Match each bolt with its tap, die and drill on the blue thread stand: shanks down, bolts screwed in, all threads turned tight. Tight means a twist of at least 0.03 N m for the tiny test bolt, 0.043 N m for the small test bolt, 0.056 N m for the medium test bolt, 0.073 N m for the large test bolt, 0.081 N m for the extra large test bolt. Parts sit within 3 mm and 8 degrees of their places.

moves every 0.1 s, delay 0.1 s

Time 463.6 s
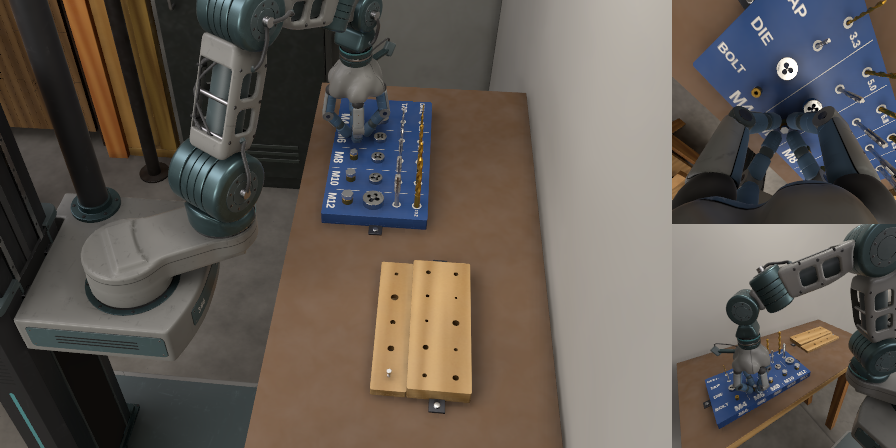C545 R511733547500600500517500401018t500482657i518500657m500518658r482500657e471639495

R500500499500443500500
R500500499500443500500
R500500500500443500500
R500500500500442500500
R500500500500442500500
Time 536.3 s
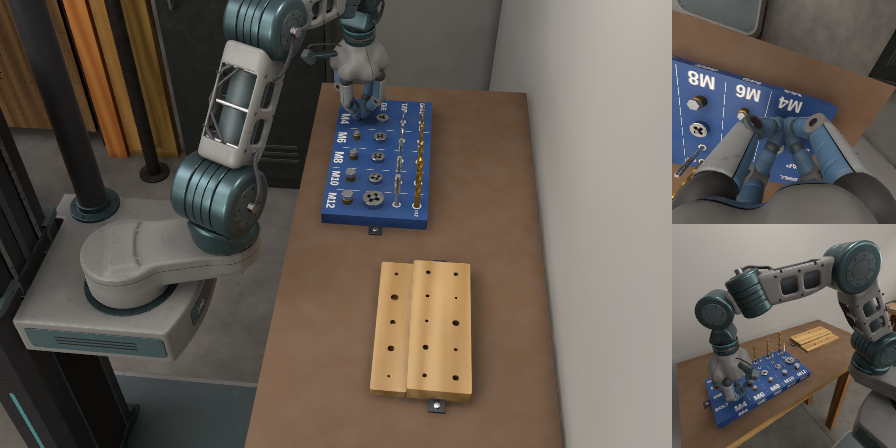C545 R513732562501600501564499576000t500491659i509500658m500509658r492500658e478647502

R501514500500558501500
R501514500500558501500
R501514500499558501500
R501514500499558501500
R501514500499558501500
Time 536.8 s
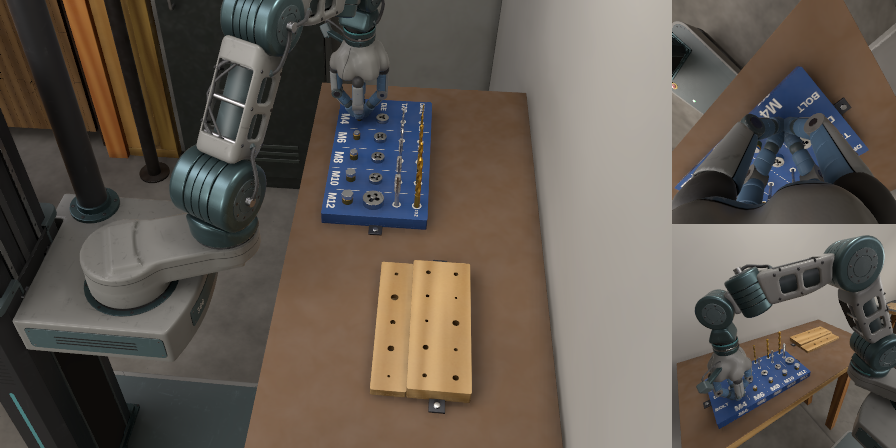C545 R513732562500600501598500482000t500491659i509500658m500509658r492500658e477646503

R501514500499558501500
R501514500499558501500
R501514500499558500500
R501513500499558500500
R501513500499558501500
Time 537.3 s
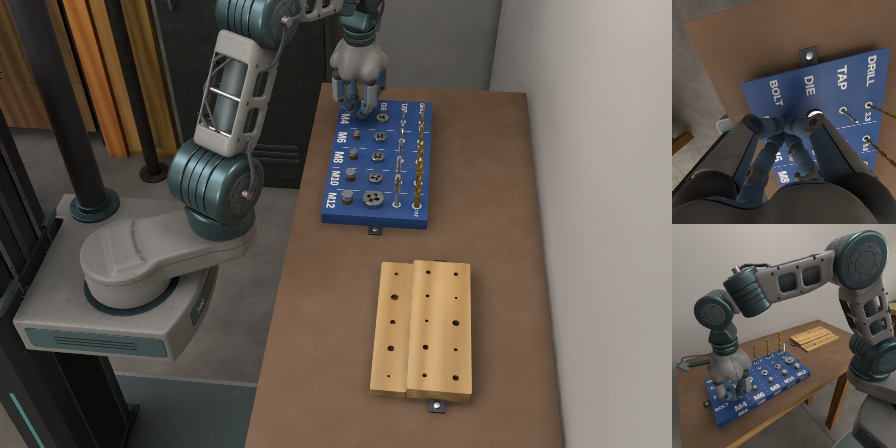C545 R513732562500600501534501406000t500492658i509500658m500510658r492500658e476644505

R501513499499548501500e502503503
R500513499499526501500e503503502
hold
hold
hold
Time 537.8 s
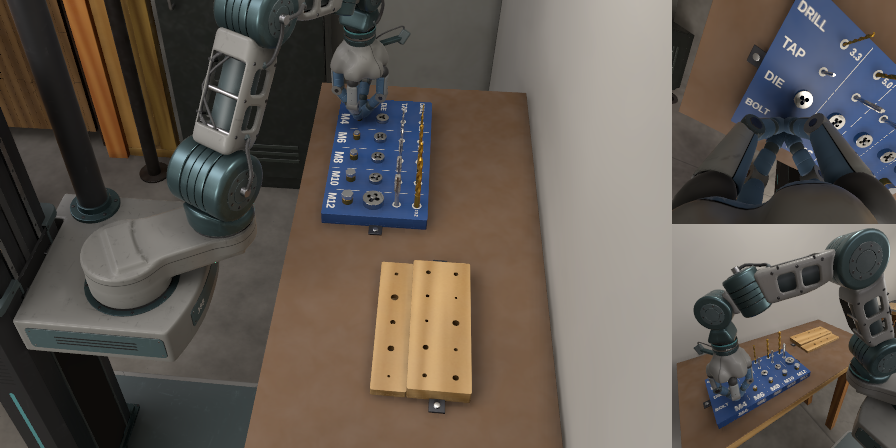C545 R513732562500600501471501404000t500492659i509500658m500510658r491500658e475644505

R500504499t500505498i495500497m500494497r506500497
R500496499t500501500i499500500m500499500r501500500
R500496500t500498500i502500500m500502500r498500500
Rt500492498i508500499m500508499r492500499
R500499500t500492498i508500499r492500499
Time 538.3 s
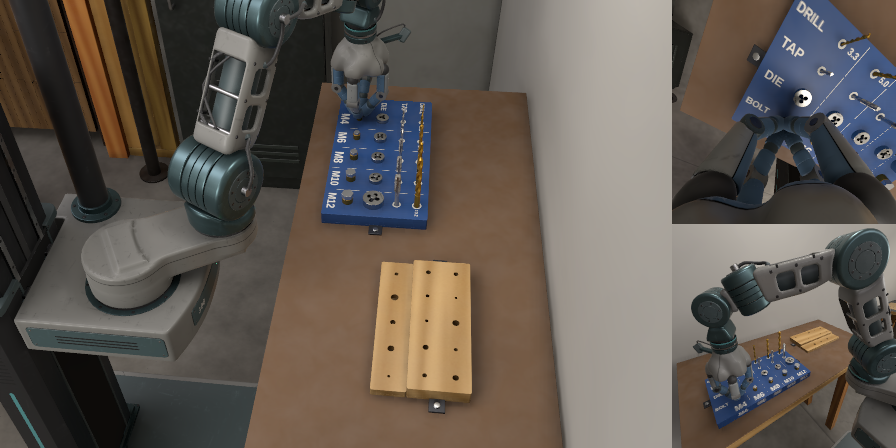C545 R513730562500600500471500404004t500489660i511500659m500512659r489500659e475644505

Ri506500499r494500499
hold
R500500500500496500500i501500500
R500501500500477500500
R500501500500456500500
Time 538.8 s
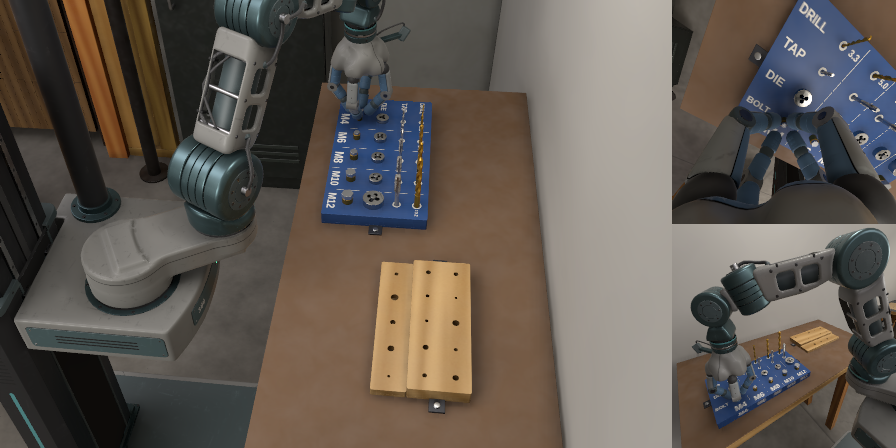C545 R513730562500600500477500403017t500481658i518500657m500518658r482500658e475644505

R500500499500445500500t500501500
R500500499500443500500
R500500500500443500500
R500500500500443500500
R500500500501443500500
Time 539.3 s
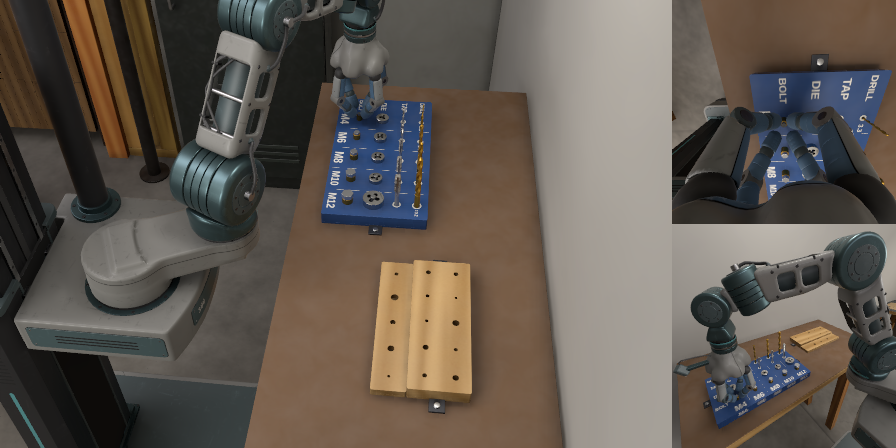C545 R513730562500600499561500421017t500482658i518500657m500518658r482500658e476644504

R500501500500443500500
R500500500500443500500
R500500500500443500500
R501500499500443500500
R500501500500443500500
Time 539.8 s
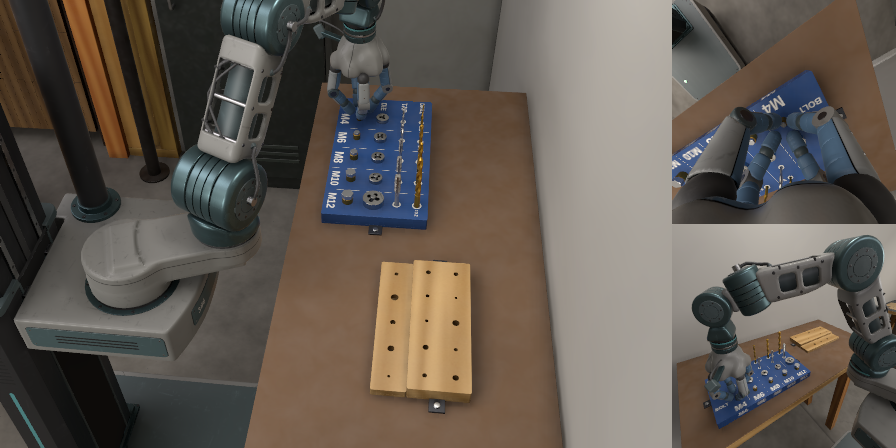C545 R513730562500600500597500523017t500482658i518500657m500518658r482500658e477645503

R500500500500443500500
R500500500500443500500
R500500499500443500500
R500500500499443500500e503506498
R500500500499442500500
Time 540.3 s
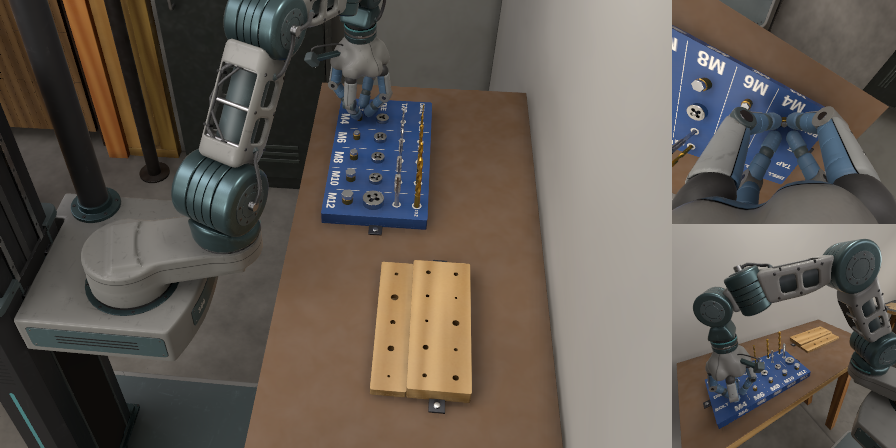C545 R513730562500600500529500596017t500482658i518500657m500518658r482500658e478647502

R500500500500443500500
R499500500500443500500
R500500500500443500500
R500500500500443500500
R500500500500443500500
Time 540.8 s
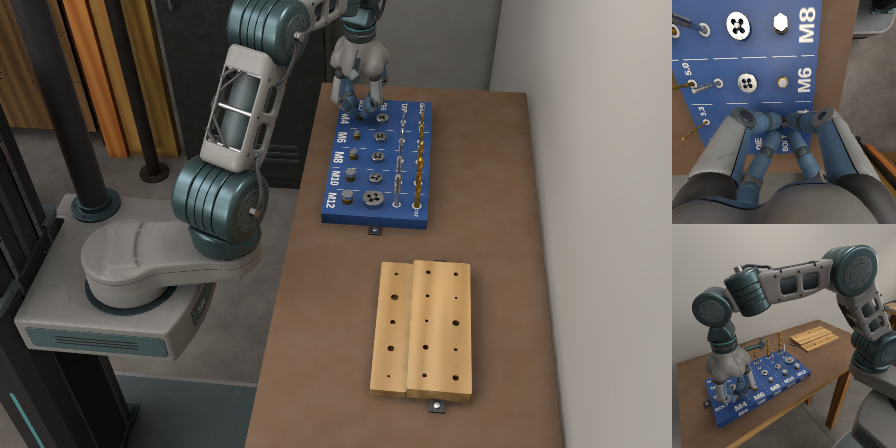C545 R513730562500600500431500573017t500482658i518500657m500518658r482500658e479649501

R500500500500443500500
R500500500500443500500t500505500i495500500m500494500r506500500
R500500500500443500500
R500500500500446500500t500506500i495500500m500494500r506500500
R500500499500466500500t500506500i495500500m500494500r506500500
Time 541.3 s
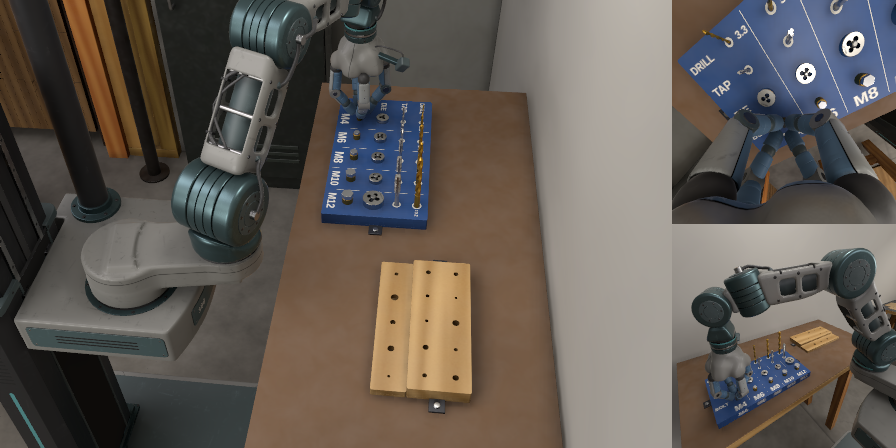C545 R513730562500600500403500478008t500487658i514500658m500514658r486500658e480650501

R500500499500487500500t500506500i495500500m500494500r506500500
Rt500506499i494500499m500493499r507500499
Ri493500499
Rt500506497i493500497m500492496r509500496
Rt500507496i492500496m500491495r510500495
R500501500
R500503500t500507497i492500496
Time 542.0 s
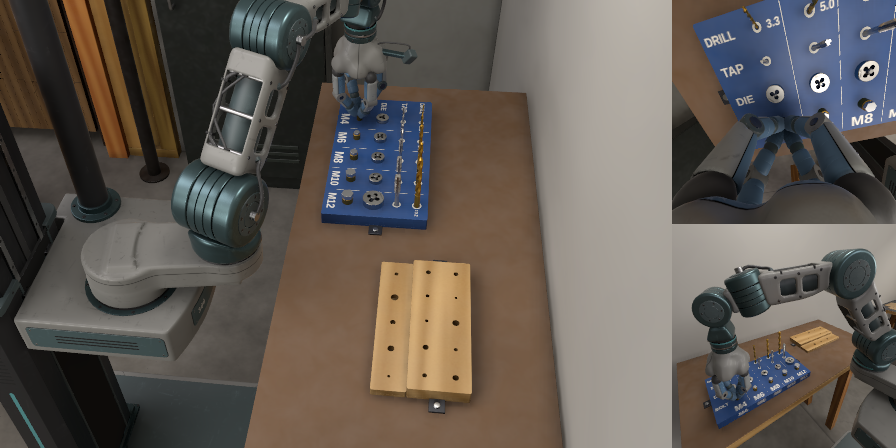C545 R513730562500600499409500458001t500490659i511500659m500510659r489500660e480650500

R500506500
R500507500i493500496r509500495
R500509500t500508496i490500495m500489495r512500494
R500511500500500500500t500509496i490500495
R500513500500504500500
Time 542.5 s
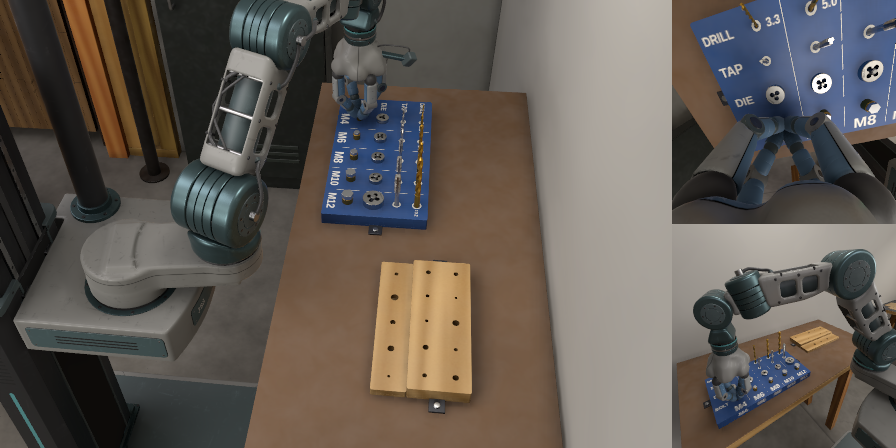C545 R513732562500600500409500458000t500491659i511500658m500510658r489500659e480650501

R500512500500523500500m500488494
R500512500499544501500
R500512500499555501500i490500495
R500512500499558501500e502505502
R500512500499558501500e502504502
